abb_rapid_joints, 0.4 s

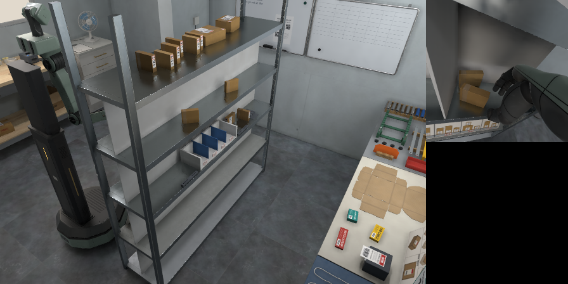R joints 78 3 111 -15 -74 43, 167 -533 181, 20 -17 -97, -46 -89 6, 47, tips 20 23 148, 31 89 150, 8 89 149, -13 48 80. Torso joints 827. Base. Camera -942 -1929 1440, 67 45 -58, 56 -83 1
MoveAbsJ [78.0,3.0,111.3,-15.0,-74.3,42.5], vmax, fine, tool0;
g_MoveTo 47.3;
Set_thumb [19.9,22.7,148.5];
Set_index [30.8,89.1,149.8];
Set_middle [8.1,89.2,149.3];
Set_ring [-13.4,48.4,79.7];
Set_torso [827.0];
Set_base [0.0,0.0,0.0];

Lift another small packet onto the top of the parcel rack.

MoveAbsJ [80.8,11.9,92.7,-10.3,-66.4,32.8], vmax, fine, tool0;
Set_thumb [19.9,22.1,148.5];
Set_index [30.7,88.5,149.8];
Set_ring [-13.4,48.3,79.2];
Set_base [-0.1,0.0,0.0];
